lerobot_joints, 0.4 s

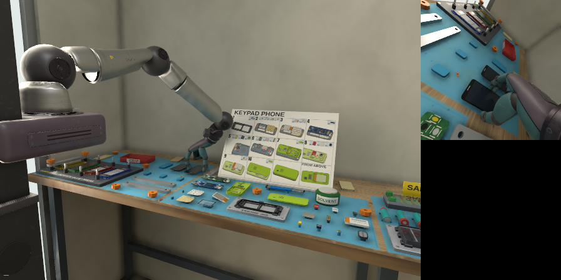R joints 9 81 -27 53 -116 -79 40, 610 -107 816, 0 0 -100, -1 100 0, 54, tips 15 12 125, 24 80 126, 6 81 125, -10 40 61, -21 39 55. Torso joints 766. Base. Camera -368 -639 1130, 89 43 -17, 44 -90 2
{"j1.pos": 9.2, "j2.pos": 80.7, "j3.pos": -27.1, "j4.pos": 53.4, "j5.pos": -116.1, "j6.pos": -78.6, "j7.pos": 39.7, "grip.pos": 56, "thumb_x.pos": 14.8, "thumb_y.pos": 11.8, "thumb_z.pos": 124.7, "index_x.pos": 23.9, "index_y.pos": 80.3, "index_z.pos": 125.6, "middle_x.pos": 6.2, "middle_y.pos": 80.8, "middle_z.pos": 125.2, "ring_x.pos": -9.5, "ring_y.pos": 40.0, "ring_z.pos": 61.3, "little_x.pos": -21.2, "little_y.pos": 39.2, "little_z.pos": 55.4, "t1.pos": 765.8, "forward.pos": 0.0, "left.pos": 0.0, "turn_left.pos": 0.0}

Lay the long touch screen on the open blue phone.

{"j1.pos": 8.9, "j2.pos": 79.0, "j3.pos": -27.4, "j4.pos": 54.7, "j5.pos": -116.3, "j6.pos": -79.2, "j7.pos": 39.9, "grip.pos": 41, "thumb_x.pos": 15.1, "thumb_y.pos": 18.1, "thumb_z.pos": 124.5, "index_x.pos": 23.6, "index_y.pos": 76.7, "index_z.pos": 125.5, "middle_x.pos": 6.2, "middle_y.pos": 78.3, "middle_z.pos": 124.5, "ring_x.pos": -9.5, "ring_y.pos": 41.0, "ring_z.pos": 58.8, "little_x.pos": -21.2, "little_y.pos": 40.2, "little_z.pos": 54.2, "t1.pos": 765.8, "forward.pos": 0.0, "left.pos": -0.1, "turn_left.pos": 0.0}
